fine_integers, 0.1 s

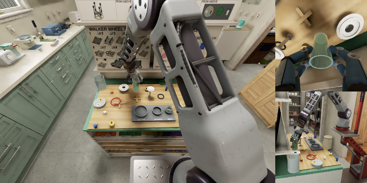R 812 207 125, 29 -17 -94, 50 86 0, 38, tips 19 -27 146, 18 27 146, -18 28 146, -18 -29 146. Base. Head 0 47. Camera 206 190 657, 68 0 -73, 0 -100 0
81200,20709,12451,7338,27106,-1278,3839,1877,-2729,14567,1842,2710,14595,-1842,2763,14608,-1842,-2851,14602,0,0,0,15,8219

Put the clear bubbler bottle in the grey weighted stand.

77076,19353,14809,8561,26782,-1492,2348,1810,-1113,14062,1842,210,13695,-1842,257,13709,-1842,-142,13700,4,1,0,15,8217
